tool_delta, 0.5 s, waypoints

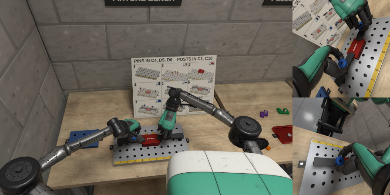R 145 796 526, 0 100 2, -33 2 -94, 30, tips 15 22 125, 24 67 126, 6 68 125, -10 40 65, -22 39 59. L -33 795 505, 0 100 1, -48 1 -88, 31, tips 15 -23 124, 24 -69 125, 6 -70 125, -10 -40 66, -22 -39 59. Base. Camera 888, 3 71 70, 100 -4 0

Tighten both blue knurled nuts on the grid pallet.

R500498499501501569484t501517496i499491498m500493498r500500494l501501496 L500500500500500500483t501488499i500504499m500505499r500500495l501500496 B500500500
